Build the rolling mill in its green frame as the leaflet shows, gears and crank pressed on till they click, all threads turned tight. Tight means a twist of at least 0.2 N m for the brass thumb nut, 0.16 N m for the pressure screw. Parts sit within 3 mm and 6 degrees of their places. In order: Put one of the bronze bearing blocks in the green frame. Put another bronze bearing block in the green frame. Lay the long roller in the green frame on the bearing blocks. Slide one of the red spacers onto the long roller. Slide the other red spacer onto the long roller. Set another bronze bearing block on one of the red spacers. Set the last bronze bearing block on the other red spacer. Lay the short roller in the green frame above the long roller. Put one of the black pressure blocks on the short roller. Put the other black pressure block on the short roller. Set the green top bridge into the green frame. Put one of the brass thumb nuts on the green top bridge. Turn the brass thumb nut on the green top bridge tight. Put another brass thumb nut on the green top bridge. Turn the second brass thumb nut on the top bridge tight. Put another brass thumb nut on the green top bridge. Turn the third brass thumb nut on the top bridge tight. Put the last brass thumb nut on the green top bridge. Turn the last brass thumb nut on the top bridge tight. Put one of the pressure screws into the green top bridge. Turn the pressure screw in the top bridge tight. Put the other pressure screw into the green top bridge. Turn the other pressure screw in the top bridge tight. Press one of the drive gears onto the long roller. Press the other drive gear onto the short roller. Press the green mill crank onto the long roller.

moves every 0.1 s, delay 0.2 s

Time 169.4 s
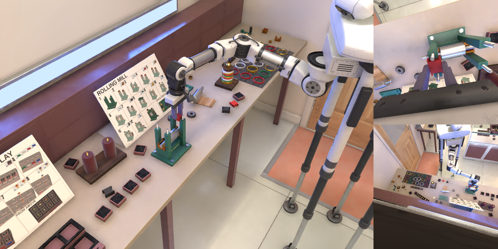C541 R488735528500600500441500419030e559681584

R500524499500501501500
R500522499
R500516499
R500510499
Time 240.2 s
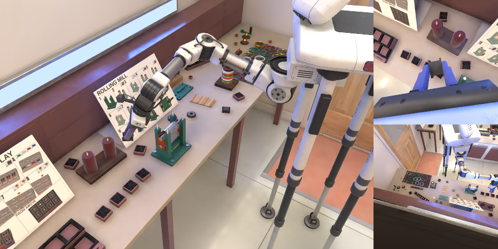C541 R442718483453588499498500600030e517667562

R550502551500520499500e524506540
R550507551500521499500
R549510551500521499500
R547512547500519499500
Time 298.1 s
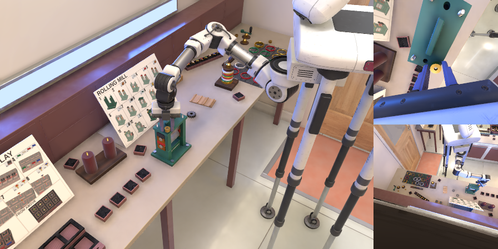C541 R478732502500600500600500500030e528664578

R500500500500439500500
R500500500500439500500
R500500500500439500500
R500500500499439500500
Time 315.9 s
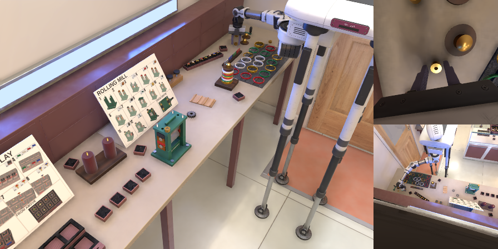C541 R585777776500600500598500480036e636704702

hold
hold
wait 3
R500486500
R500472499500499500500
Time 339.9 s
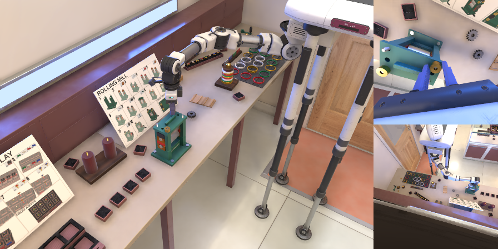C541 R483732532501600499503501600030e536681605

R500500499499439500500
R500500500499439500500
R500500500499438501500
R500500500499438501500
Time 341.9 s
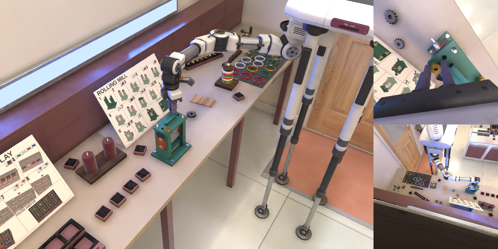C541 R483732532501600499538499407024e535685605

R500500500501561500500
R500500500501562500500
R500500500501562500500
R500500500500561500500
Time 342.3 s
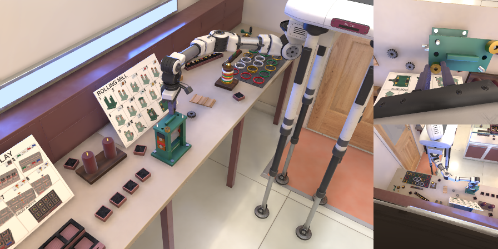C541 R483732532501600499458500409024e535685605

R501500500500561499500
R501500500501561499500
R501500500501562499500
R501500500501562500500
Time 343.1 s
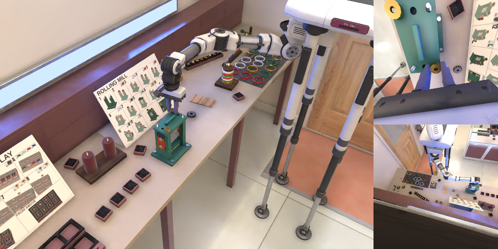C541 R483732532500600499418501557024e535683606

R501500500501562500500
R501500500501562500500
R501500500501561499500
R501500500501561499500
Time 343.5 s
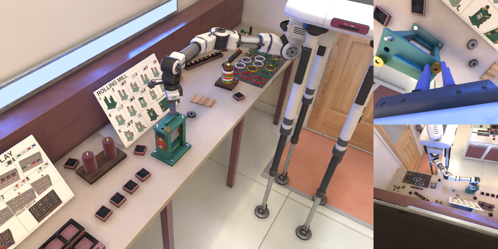C541 R483732532500600499491501600024e536682606

R501500500501561499500
R501500500501561500500
R501500500501562499500
R501500500501562499500
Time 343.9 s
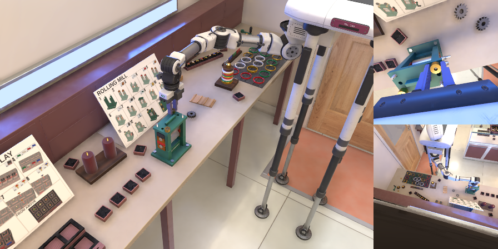C541 R483732532501600499570501571024e536681606

R501500499501557499510
R501500499501537499506
R501500500500515499500
hold
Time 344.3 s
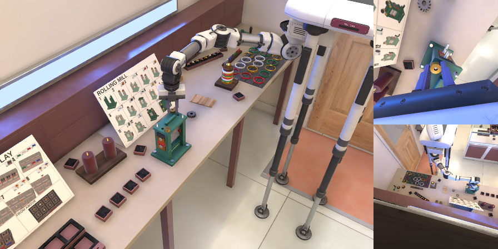C541 R483732532500600499600499497024e536679606

hold
R500499500
R499499500500500500500
hold
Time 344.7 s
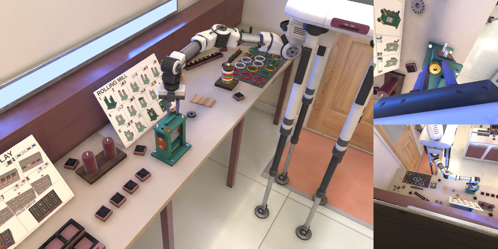C541 R483732532501600499600499491030e536679605

R500500500
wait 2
R500500500500476500500
R500500500499451500500
R500500500499439500500
R500501500499439501500
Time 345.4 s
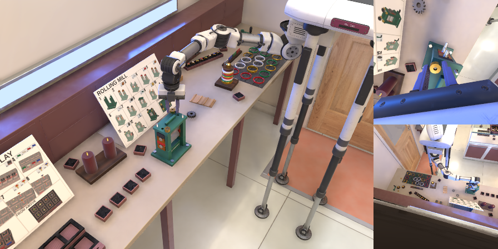C541 R483732532501600499600499502030e536679605

R500501500499439501500
R500500500499439500500
R500500500500439500500
R500500500499438501500
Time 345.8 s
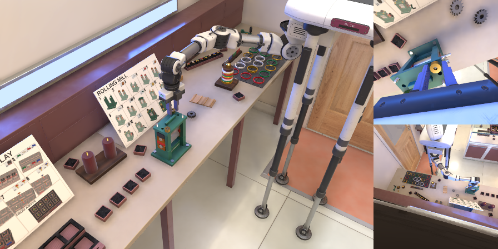C541 R483732532501600499571500570030e536681606

R500500500499438501500
R499500500499439500500
R500500500499439500500
R500500500499439500500
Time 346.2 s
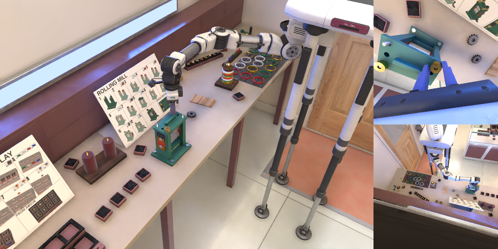C541 R483732532501600499481501598030e536682606

R500500500499439501500
R500500500499438501500
R500500500499438500500
R500500500500439500500
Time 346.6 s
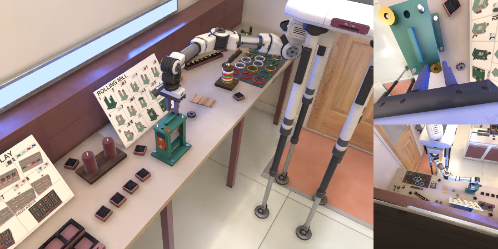C541 R483732532501600499413501549030e535683605

R500500500500439500500
R500500500499439501500
R500500500499439500500
R500500500499438500500
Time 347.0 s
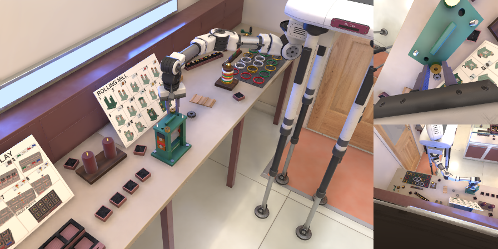C541 R483732532501600499403501475030e535684605

R500500500499438500500
R500500500499439500500
R500500500499439500500
R500501500499443500487
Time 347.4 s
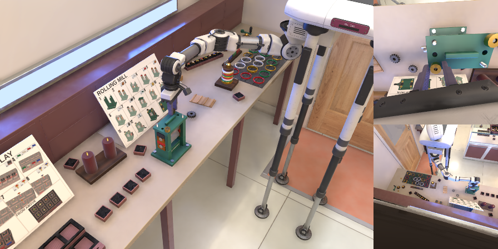C541 R483732532501600499468499405030e535684605

R500501500500463501500
R500500500500485501500
R500499500500497500500
hold
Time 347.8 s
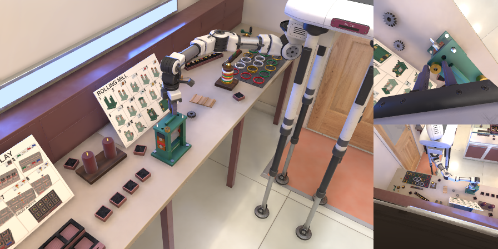C541 R483732532501600499540499408030e535685606

hold
R500500500500504500500
R500500500500523500500e500502501
R500500500500544500490
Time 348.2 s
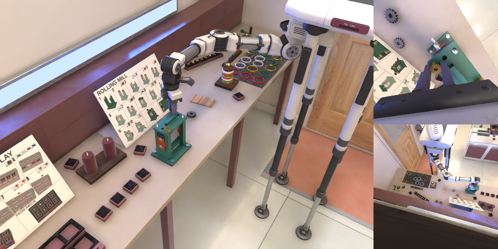C541 R483732532501600499542499409024e535685605

R500500500501555500500
R500500500501557499500
R500500500501558499500
R500500500501558500500
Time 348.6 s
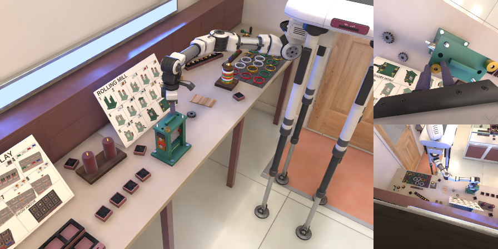C541 R483732532501600499493499400023e535685606

R500500500501558500500
R500500500501558499500
R500500500501557499500
R501500500501557499500
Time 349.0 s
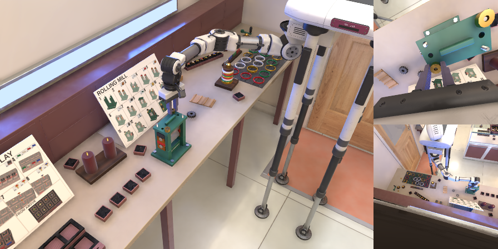C541 R483732532501600499422500437023e535684606

R501500500501558499500
R501500500501558499500
R501500500501558499500e500502499
R501500500501558499500
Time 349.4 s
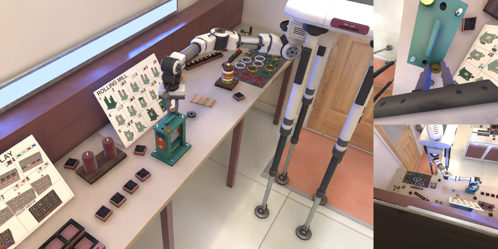C541 R483732532500600498400500504023e535683606

R501500500501557499500
R501500500501557499500
R501500500501558499500
R501500500501558499500
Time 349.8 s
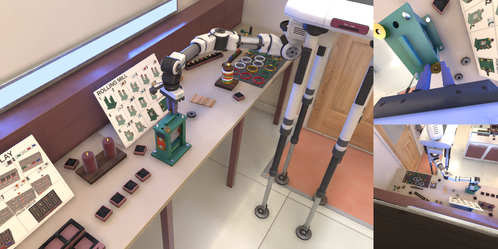C541 R482732532500600499443501582023e535683606

R501500500501558499500
R501500500501557499500
R501500500501557499500
R501500500501554499500
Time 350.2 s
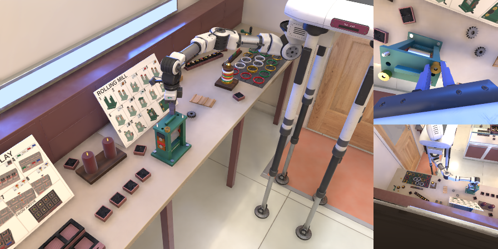C541 R482732532501600499521501598023e536682606

R501500499501535499500
R501500499501515500500
hold
hold
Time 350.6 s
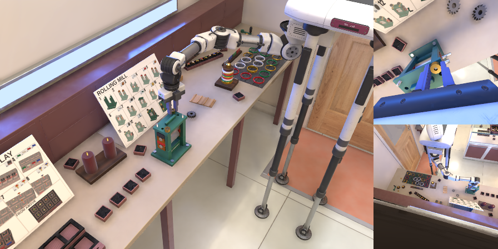C541 R483732532501600499577500564024e536681606

R501500500500501499510
R501500500500500499506
hold
hold
hold
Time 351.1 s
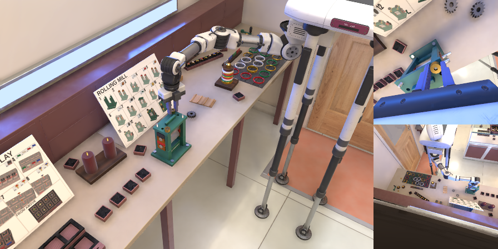C541 R483732532501600499580500560024e536681605

hold
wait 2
R501487503500500501507
R504475509500499501500
R516476526499495501500
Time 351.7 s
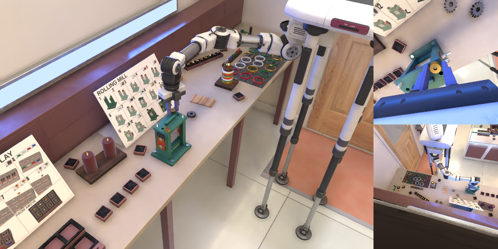C541 R483732532501600499580499560030e536681605

R528486544499491500500
R535495556500489500500
R538498558500489500500
R539499558500489500500
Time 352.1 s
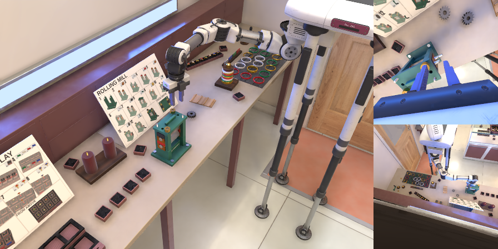C541 R489724542500600499576501565037e537676619

R540500559500488499500e522501566
R540500559500488499500e526504563
R539501559501488499500e531505561
R539500559501489499500e536504558
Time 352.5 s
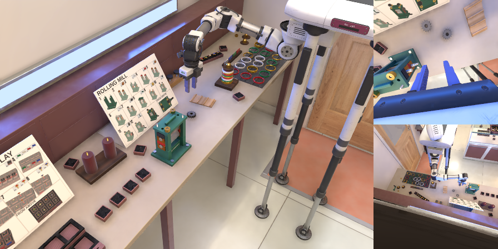C541 R505724565499600499565502576037e544673648

R539500560501489499500e541506556
R539500560500488499500e546509554
R540500559500488499500e551512551
R540500559500489499500e557513548
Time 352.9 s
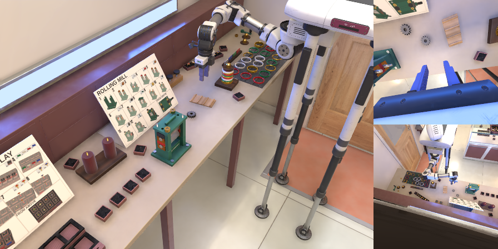C541 R522724589499600499552501585037e559675672

R539500559501489499500e562512544
R539500559501488500500e572501538
R540501559500488500500e579503532
R540500560500488499500e584500524
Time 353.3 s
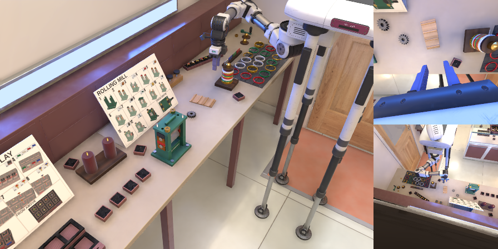C541 R538724613500600499538501593037e583680692

R539500560500489499500e587502516
R539500560501489500500e590495505
R540501559501489500500e589503498
R540500559501488499500e585503490
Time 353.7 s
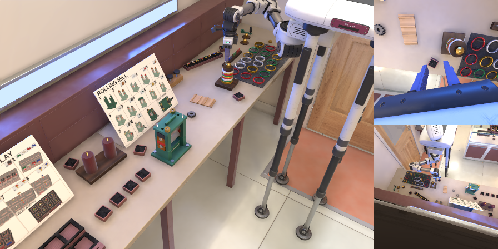C541 R554724637500600499522501598037e617681702

R539500559500488499500e581499481
R539500559500489499500e574500476
R539500559501489500500e567495470
R539501559501488500500e556499470
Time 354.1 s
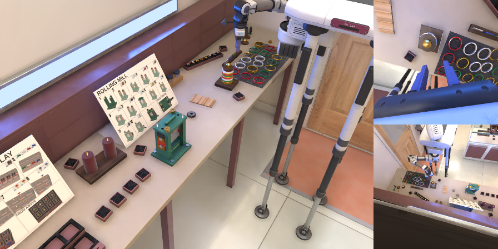C541 R571725661500600499505501600037e653681698

R539501559501488500500e547495469
R539503558500489499500e538502474
R539505559501489499500e530505478
R538510558501488500500e524502480
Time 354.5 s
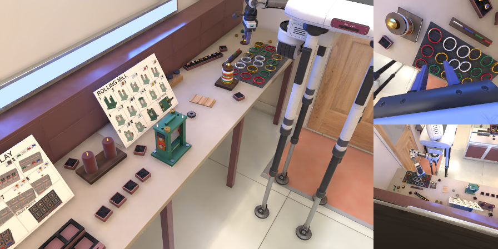C541 R587725685500600499489501599037e677681685

R538514558501488500500e518502484
R537520556500488500500
R536524555500489500500
R535528554501489499500
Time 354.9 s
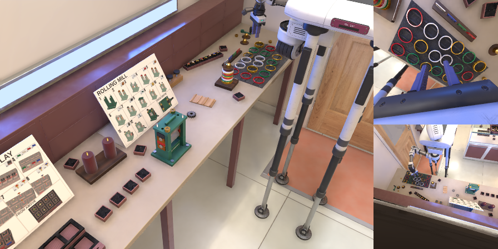C541 R604728709500600499473500596037e688682676

R535530554501488499500
R534531554501488500500
R534531554500489500500
R533531553500489500500
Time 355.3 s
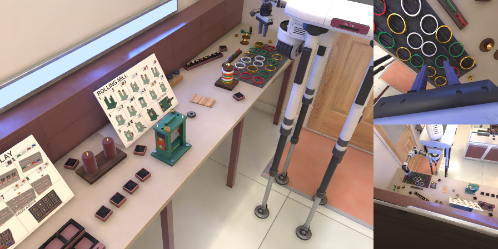C541 R619739731500600499458501591037e690689675

R533531553501488500500
R533531553501488500500
R533530553501488500500
R531530550501489499500
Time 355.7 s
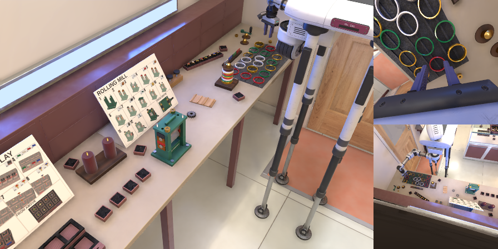C541 R634751752499600499444501583037e687696679

R528527546501490499500
R521522536501492499500
R513515526501495500500
R505508514501497500500
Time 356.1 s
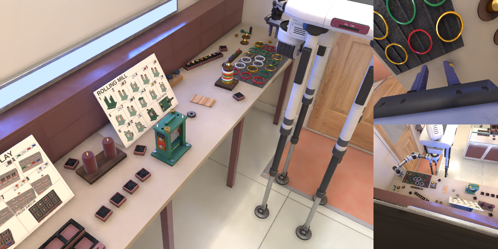C541 R648762772500600499432500573037e677701687

hold
R498501501
hold
hold
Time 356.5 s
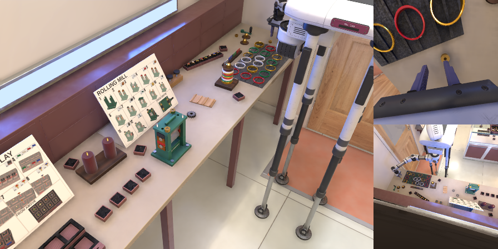C541 R652766779500600500428500569037e670703691

hold
hold
R499500500
hold
R499500501
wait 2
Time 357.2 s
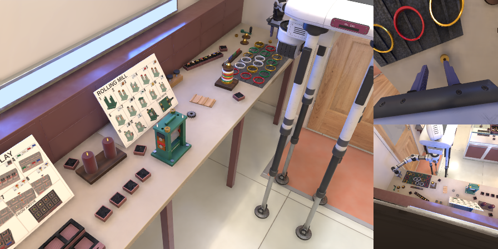C541 R652766779500600500428500569037e670703691

R498503502500497500500
R495507505500494500500
R492511508499490500500
R492512509500489500500
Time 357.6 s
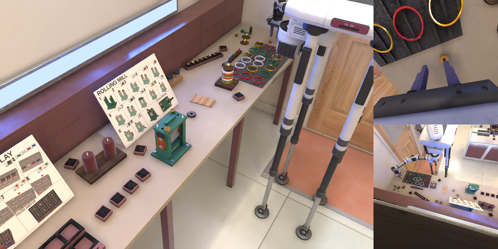C541 R652767780500600500427500568037e670703691

R493514508500490500500
R496516506500493499500
R498517503500496499500
R499515501
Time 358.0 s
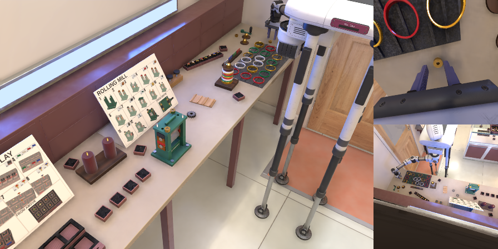C541 R649771783500600500418500557037e663705694

R500509500
hold
hold
hold
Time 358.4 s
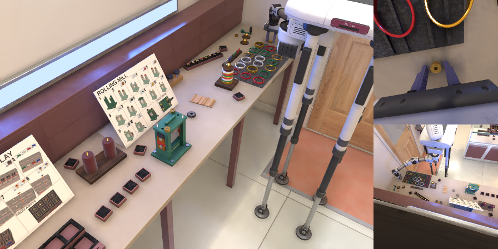C541 R648777784500600500416501554037e660708695

hold
hold
R501500500
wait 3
R500500500500500500464
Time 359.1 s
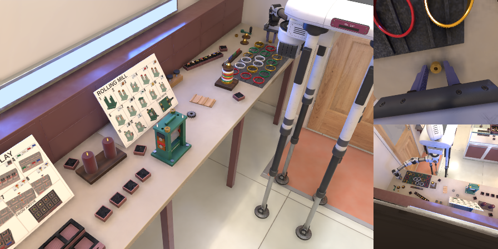C541 R648777784500600500416501554037e660708695

hold
hold
hold
hold
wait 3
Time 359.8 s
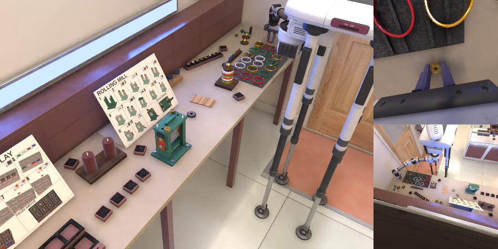C541 R648777784500600500416501554023e660708695

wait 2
R500486500
R500471499
R496461492500498500500
R490462482500494501500
R481464467500490501500
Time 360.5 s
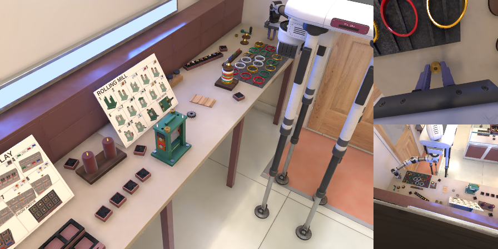C541 R648770784501600500416501554023e662705695

R474468454500486501500e540487477
R469469446500484500500e535490478
R468470445499483500500
R468470445499483500500
